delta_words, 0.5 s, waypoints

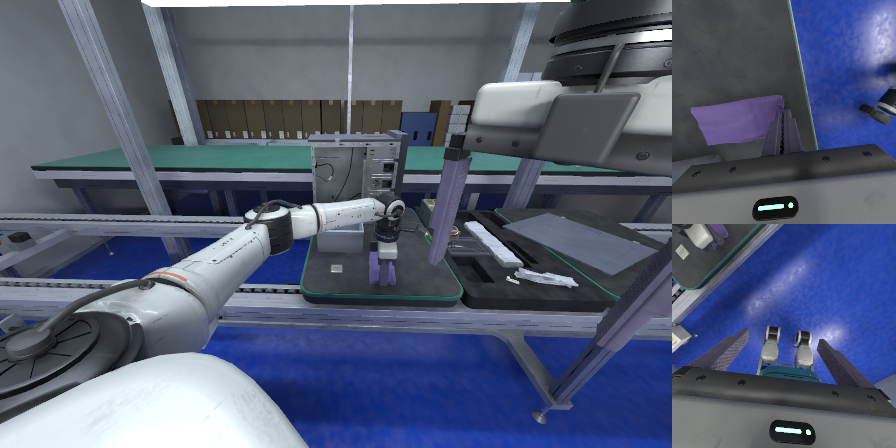R 166 153 164, 0 100 0, 68 0 -73, 128. L 148 488 532, 5 100 4, -13 5 -99, 3. Camera 502, 0 48 88, 100 0 0

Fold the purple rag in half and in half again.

R away 1 tipaway 0 L left 10 up 10 near 50 tipaway 0 close 1
